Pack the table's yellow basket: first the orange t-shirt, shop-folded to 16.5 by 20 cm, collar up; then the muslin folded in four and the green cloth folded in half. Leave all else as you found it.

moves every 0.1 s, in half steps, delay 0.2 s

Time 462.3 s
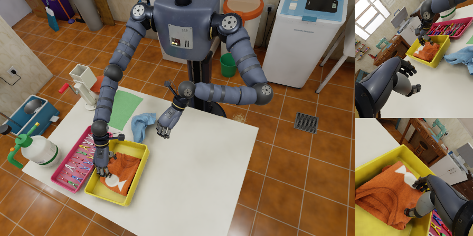C557 R389737334500600500481500402069t515505624i521589626m504589625r487590621l473588610e394683438 L463703364489599491573514567034t515478625i521429625m504429625r488428622l472426609e566677385

hold
hold
hold
hold
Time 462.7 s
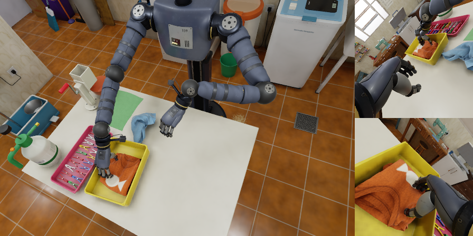C557 R389739334500600500481500402069t515505624i521589626m504589625r487590621l473588610e395683438 L465704365489599491574514566034t515478625i521429625m504429625r488428622l472426609e567677386

R499504502
R499508502
hold
R500504500
hold
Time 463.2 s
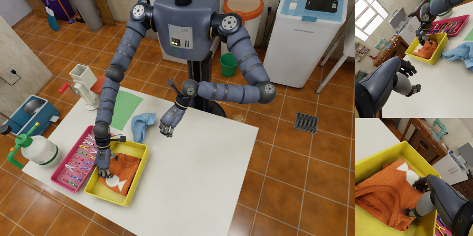C557 R388740334500600500481500402069t515505624i521589626m504589625r487590621l473588610e395683438 L465704365489599491574514566034t515478625i521429625m504429625r488428622l472426609e567677386

R500504500
hold
R500504500
hold
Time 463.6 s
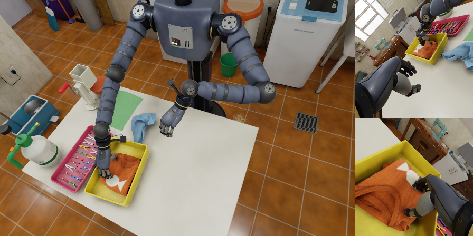C557 R388740334500600500481500402069t515505624i521589626m504589625r487590621l473588610e395684438 L465704365489599491574514566034t515478625i521429625m504429625r488428622l472426609e567677386

hold
Rt499500501
Rm499500501
Ri499500499
hold
Rt500502500i500499500m500499500r500494500l499498500
Rt501508500i500496501m500497500l499498500
R500504500t501512500i500493501m501496500l499499499
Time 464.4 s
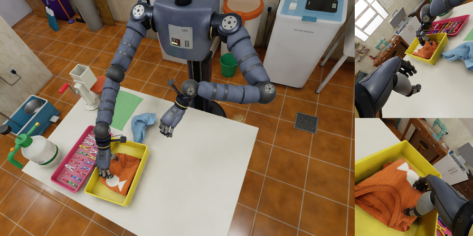C557 R389740334500600500481500402069t515505625i520589625m504589626r487590621l473588610e396684437 L465704365489599491574514566034t515478625i521429625m504429625r488428622l472426609e567677386

R500508500m500496499r500497500l499501499
Rt500505499m500496499r500496500l499500498
Ri500496500m500495500r500494500l499498498
R499506502t500500499i500496499r500494500l500496498
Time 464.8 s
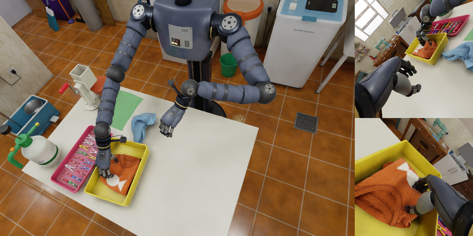C557 R388741334500600500481500402055t515515625i521584626m504585625r487583621l473582611e396684437 L465704365489599491574514566034t515478625i521429625m504429625r488428622l472426609e567677386

Rm500496501r500495500l500497499
Ri500497500m500497500r500496500l500497500
Rm500497500r500496500l500497500
hold
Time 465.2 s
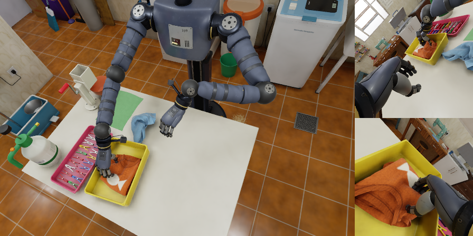C557 R388741334500600500481500402051t515515624i521580625m504581625r487577621l473578609e396684437 L465704365489599491574514566034t515478625i521429625m504429625r488428622l472426609e567677386

hold
Rl500499500
Rt500498501i500501501m500501501r500502501l500502500
R498504499t499489501i500510501m500510501r500513502l500510500
R499504498t500481500i500518500m500519500r500523501l500521497
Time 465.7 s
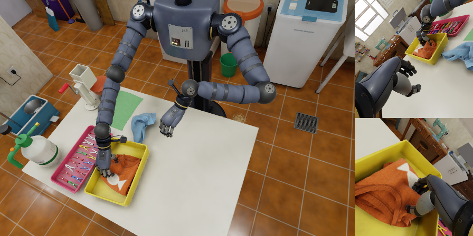C557 R389741334500600500481500402050t515514624i521580626m504579625r487574622l472576609e396684437 L465704365489599491574514566034t515478625i521429625m504429625r488428622l472426609e567677386

R499506498t500481500i500519499m500520500r500522499l500521495
R499506496t500485498i501516498m500517499r500515498
Rt500490498i501510498m500512499l500506497
R499504496t500493498i501506498m500509499l500502499
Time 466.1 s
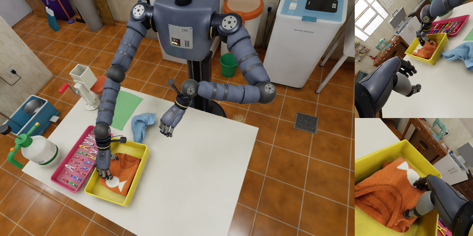C557 R388741334500600500481500402089t515495625i521599626m504597625r487598622l472598605e397683437 L465703366489599491574514566034t515478625i521429625m504429625r488428622l472426609e567677386

Rm500506499
R501504498i500501500
Rt501500500i500499500m500503500
Rt501502501i500497501m500501501
